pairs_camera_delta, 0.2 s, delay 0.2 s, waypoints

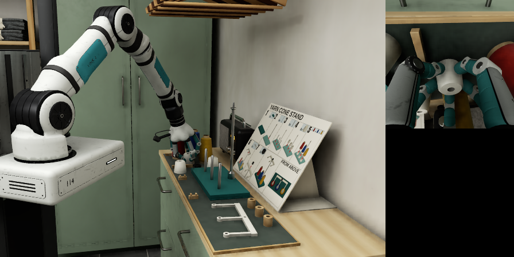R -19 113 1528, 25 88 39, 62 -46 64, 35, tips 0 -26 145, 24 -9 146, 15 20 145, -15 21 145, -24 -9 145. Base. Camera 463, 1 -98 -20

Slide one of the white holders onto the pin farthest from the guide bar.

position x=+1 y=-43 z=-40 rotation rx=+0.1 ry=+0.0 rz=+0.0 grip=-15 thumb thumb_x=+0 thumb_y=+22 thumb_z=-12 index index_x=-30 index_y=+11 index_z=-20 middle middle_x=-18 middle_y=-25 middle_z=-20 ring ring_x=+19 ring_y=-26 ring_z=-20 little little_x=+29 little_y=+11 little_z=-20 | base forward=+0 left=+0 turn_left=+0.0
